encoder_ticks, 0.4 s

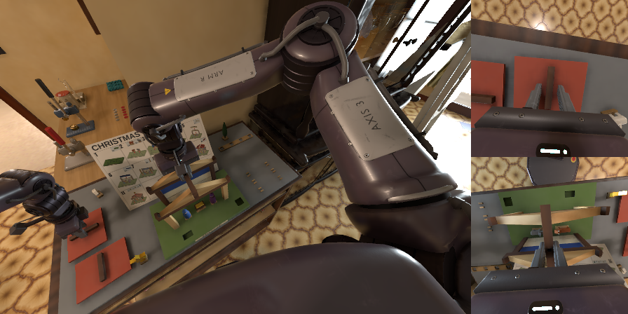R joints 116 1 -112 90 -68 26 -17, 451 51 229, 0 -1 -100, -26 97 0, 15. L joints 94 61 -124 82 -67 -4 41, 455 474 49, -7 21 -98, 95 32 0, 32. Torso joints 830. Base. Head -18 50. Camera 129 -20 676, 60 -19 -77, -30 -95 0
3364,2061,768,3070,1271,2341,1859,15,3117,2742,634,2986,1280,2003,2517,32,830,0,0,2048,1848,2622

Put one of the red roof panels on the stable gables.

3362,2059,767,3067,1270,2344,1856,0,3104,2739,633,2977,1294,2002,2514,32,830,0,0,2048,1848,2622
